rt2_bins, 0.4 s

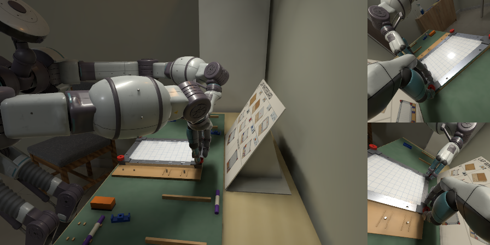R 852 -122 850, 0 2 -100, 23 97 2, 23, tips 22 36 153, 34 79 155, 9 80 154. L 851 75 850, -1 -1 -100, 20 98 -2, 25, tips 22 -35 153, 34 -79 154, 9 -81 154. Base. Camera 933 -871 1242, -16 93 -34, 99 16 -4

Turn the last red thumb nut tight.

0 111 122 127 128 128 128 221 128 128 128 128 127 128 128 128 128 145 134 127 128 128 128 210 127 127 128 128 128 128 128 128 128 128 128 128
